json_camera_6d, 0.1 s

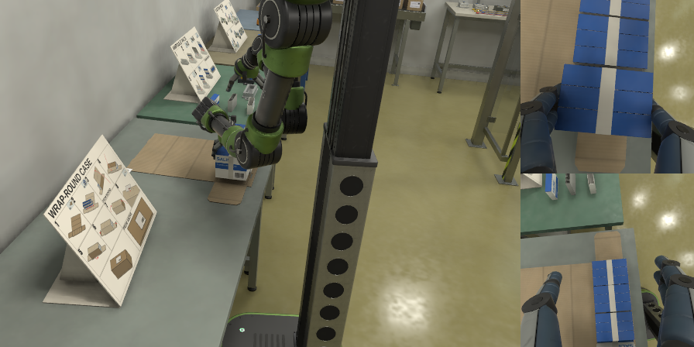R -47 -315 1908, 2 55 84, 99 12 -10, 126, tips 0 -75 146, 12 74 146, -12 75 146. L -94 -62 1763, 2 55 83, 99 12 -10, 105, tips 0 60 146, 12 -62 147, -12 -62 147. Base. Camera 908, 6 -87 -49
{"right": {"position": [-0.047, -0.315, 1.908], "rotation": [0.162, -0.828, 0.537, 0.987, 0.125, -0.104], "gripper": 0.126, "thumb": [0.000, -0.075, 0.146], "index": [0.012, 0.074, 0.146], "middle": [-0.012, 0.075, 0.146]}, "left": {"position": [-0.094, -0.062, 1.763], "rotation": [0.160, -0.825, 0.542, 0.987, 0.124, -0.102], "gripper": 0.105, "thumb": [0.000, 0.060, 0.146], "index": [0.012, -0.062, 0.147], "middle": [-0.012, -0.062, 0.147]}, "base": [0.000, 0.000, 0.000]}

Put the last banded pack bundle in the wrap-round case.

{"right": {"position": [-0.047, -0.315, 1.909], "rotation": [0.162, -0.828, 0.537, 0.987, 0.125, -0.104], "gripper": 0.126, "thumb": [0.000, -0.075, 0.146], "index": [0.012, 0.074, 0.146], "middle": [-0.012, 0.075, 0.146]}, "left": {"position": [-0.092, -0.052, 1.776], "rotation": [0.156, -0.827, 0.540, 0.988, 0.123, -0.097], "gripper": 0.091, "thumb": [0.000, 0.027, 0.147], "index": [0.012, -0.031, 0.148], "middle": [-0.012, -0.030, 0.149]}, "base": [0.000, 0.000, 0.000]}
